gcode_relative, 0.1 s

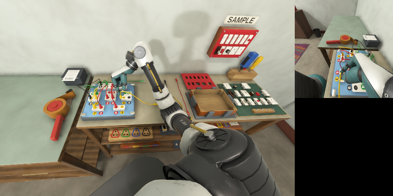R 462 -192 165, -42 33 -85, 76 63 -14, 0, tips 14 36 126, 18 51 125, 7 45 66, -10 41 59, -22 41 53. Base. Head -38 46. Camera 96 -53 578, 48 -42 -77, -61 -79 5

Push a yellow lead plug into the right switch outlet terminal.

G91 G1 X0.4 Y0.2 Z-3.3 A-0.3 B0.0 C-0.7 S0.0
